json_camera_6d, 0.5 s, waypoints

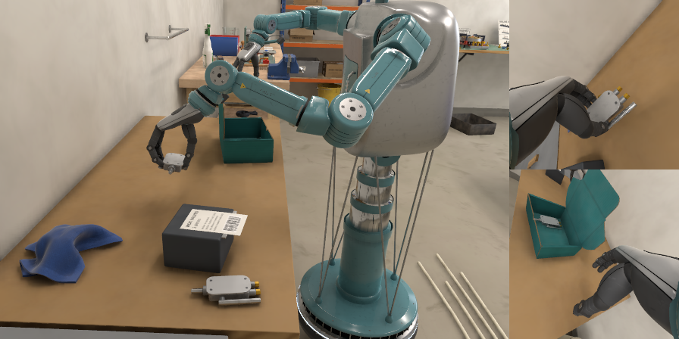R -31 -336 1537, -3 92 40, -72 26 -64, 83, tips 15 -2 124, 22 96 125, 4 96 125. L -186 -20 942, -6 96 26, 100 5 7, 38, tips 15 -20 124, 21 -72 125, 4 -73 125. Base. Camera 1331, 2 -92 -40
{"right": {"position": [-0.031, -0.336, 1.537], "rotation": [0.689, 0.306, -0.657, -0.724, 0.257, -0.640], "gripper": 0.083, "thumb": [0.015, -0.002, 0.124], "index": [0.022, 0.096, 0.125], "middle": [0.004, 0.096, 0.125]}, "left": {"position": [-0.186, -0.020, 0.942], "rotation": [-0.051, -0.263, 0.964, 0.997, 0.049, 0.066], "gripper": 0.038, "thumb": [0.015, -0.020, 0.124], "index": [0.021, -0.072, 0.125], "middle": [0.004, -0.073, 0.125]}, "base": [0.000, 0.000, 0.000]}

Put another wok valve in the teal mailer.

{"right": {"position": [-0.030, -0.336, 1.537], "rotation": [0.689, 0.306, -0.657, -0.724, 0.256, -0.641], "gripper": 0.083, "thumb": [0.015, -0.002, 0.124], "index": [0.022, 0.096, 0.125], "middle": [0.004, 0.096, 0.125]}, "left": {"position": [-0.033, -0.053, 1.015], "rotation": [0.234, -0.244, 0.941, 0.967, 0.156, -0.200], "gripper": 0.023, "thumb": [0.018, -0.050, 0.115], "index": [0.020, -0.053, 0.120], "middle": [0.004, -0.064, 0.122]}, "base": [0.000, 0.000, 0.000]}
